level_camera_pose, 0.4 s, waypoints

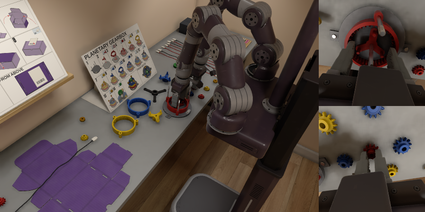R 268 923 1196, 0 100 -1, 58 0 82, 15. L 161 898 1035, -1 100 0, 55 1 83, 66. Base. Camera 948, 5 67 74, 100 -7 0
R567731549500600499558500582015 L540724509499600500555501583066 B500500500

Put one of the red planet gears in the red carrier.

R564722546501600499558500582009 L540706508
